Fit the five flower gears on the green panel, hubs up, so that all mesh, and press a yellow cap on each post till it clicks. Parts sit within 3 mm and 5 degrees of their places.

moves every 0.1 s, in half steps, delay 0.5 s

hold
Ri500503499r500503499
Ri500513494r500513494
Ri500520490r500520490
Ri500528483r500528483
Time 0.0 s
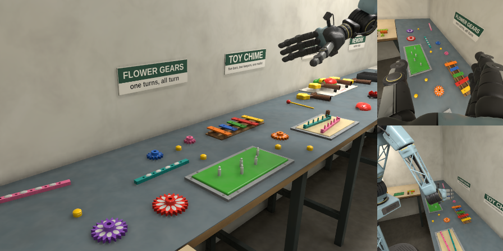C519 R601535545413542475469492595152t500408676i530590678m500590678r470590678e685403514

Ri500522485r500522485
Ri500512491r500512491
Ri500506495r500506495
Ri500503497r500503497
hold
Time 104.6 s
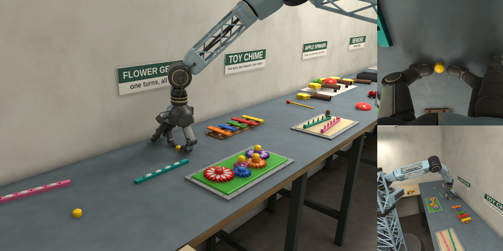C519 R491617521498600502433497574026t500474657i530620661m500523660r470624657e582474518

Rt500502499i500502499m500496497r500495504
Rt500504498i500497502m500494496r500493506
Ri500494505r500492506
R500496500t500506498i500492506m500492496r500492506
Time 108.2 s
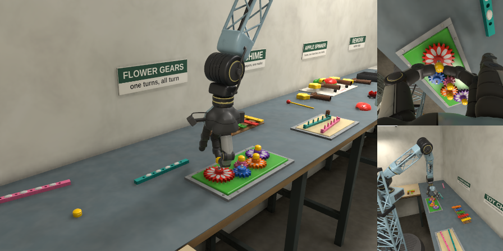C519 R525602465499600504478496598015t500478658i530605672m500516660r470592677e580435494

R500508500
hold
hold
Ri500503498m500489495
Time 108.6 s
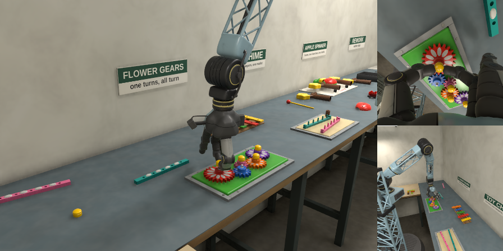C519 R525605465499600504478496598015t500478658i530605672m500516660r470594676e578437494

R500502500t500503499i500501499m500495498
Rt500499500i500501500m500499500
R500504500m500500499
Ri500502499m500500499
Rt500499499m500501499
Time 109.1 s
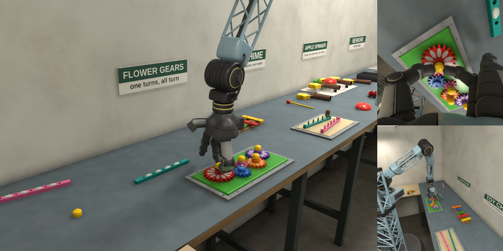C519 R525606465499600504478496598015t500478658i530605672m500516660r470594676e577438494

Rt500498500m500502500r500502499
R500498500t500494500i500503498m500506500r500506497
R500494500i500510493m500507500r500518491
R499486498t500497500i500513490m500505500r500520489
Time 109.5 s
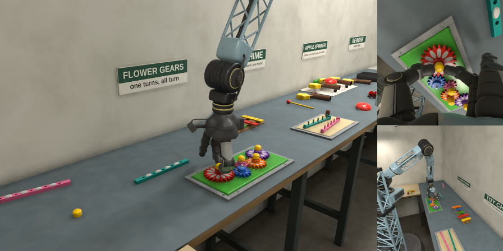C519 R525607465499600504478496598018t500476658i530604673m500517661r470594676e577439494

R499480498t500501500i500512490r500519488
R499478498i500509493r500512490
R500480500i500508494r500509493
Rr500505496
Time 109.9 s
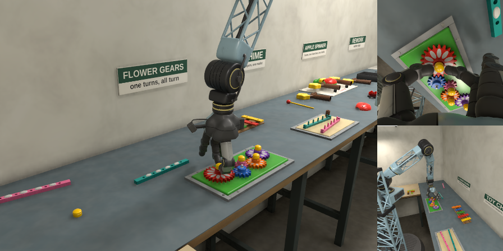C519 R525606465499600504478496598027t500472658i530609670m500522660r470601673e577438494

Ri500502498r500503497
R500500500r500504496
Rt500503500m500496499
Rt500505500m500494499
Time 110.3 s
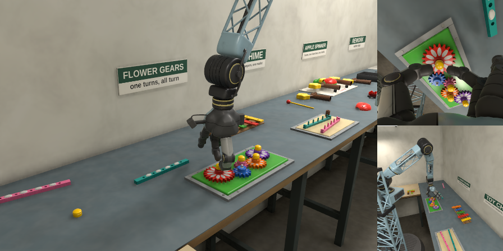C519 R524603465499600504478496598029t500473658i530621660m500524660r470619662e579436494

Rm500495500
Rt500504500m500495500
Rt500503500m500495500
Rt500503500m500495500
